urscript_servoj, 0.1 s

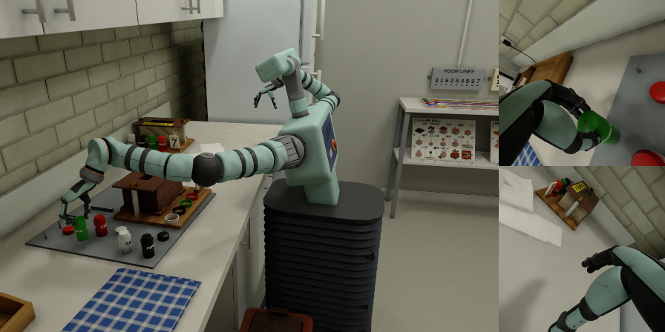R joints -30 83 88 134 137 -111 70, 326 -392 193, 0 0 -100, 100 0 0, 81, tips 13 -10 103, 18 89 104, 3 90 105. L joints 77 86 -51 61 89 -94 86, 591 631 99, 0 -1 -100, -48 -88 1, 28, tips 13 -19 104, 20 -60 105, 5 -60 105. Torso joints 147. Base. Camera -150 1392 640, 28 -88 -38, -95 -30 -1
servoj([-0.5238, 1.4437, 1.5274, 2.3319, 2.3866, -1.9421, 1.2152]) # right
rq_move(0) # right
set_thumb([0.013, -0.010, 0.103]) # right
set_index([0.018, 0.089, 0.104]) # right
set_middle([0.003, 0.090, 0.105]) # right
servoj([1.3418, 1.5002, -0.8852, 1.0726, 1.5571, -1.6344, 1.4926]) # left
rq_move(166) # left
set_thumb([0.013, -0.019, 0.104]) # left
set_index([0.020, -0.060, 0.105]) # left
set_middle([0.005, -0.060, 0.105]) # left
set_torso([0.147])
set_base([0.000, 0.000, 0.0000])

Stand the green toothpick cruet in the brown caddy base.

servoj([1.3419, 1.5003, -0.8856, 1.0735, 1.5564, -1.6344, 1.4931]) # left
rq_move(212) # left
set_thumb([0.014, -0.024, 0.103]) # left
set_index([0.019, -0.056, 0.104]) # left
set_middle([0.005, -0.059, 0.105]) # left
set_base([0.000, 0.000, 0.0001])
